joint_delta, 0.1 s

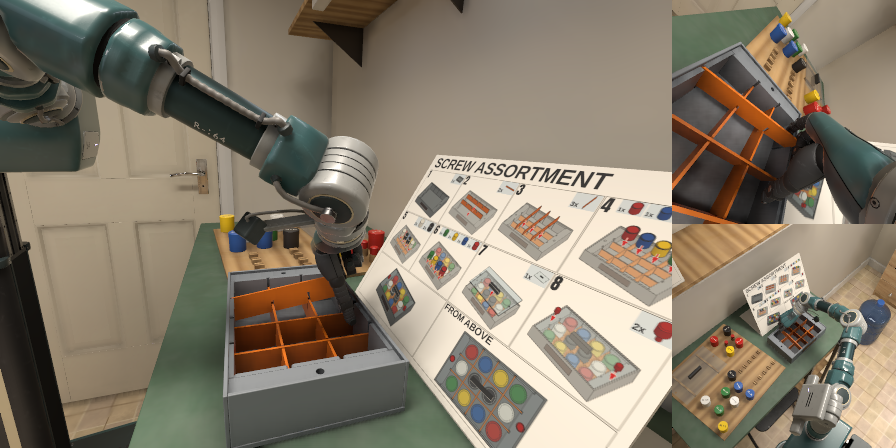R joints -64 106 29 68 161 -61 -124, 485 -478 936, 26 1 -96, 18 98 6, 65, tips 15 -8 124, 15 101 125, 7 42 73, -10 40 66, -21 39 59. Torso joints 739. Base. Camera 285 -881 1162, 42 88 -25, 91 -42 3

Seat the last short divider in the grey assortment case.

R481511496492499508497501t500501501i500500501m499501503r500500500l500500500 T499 B500500500
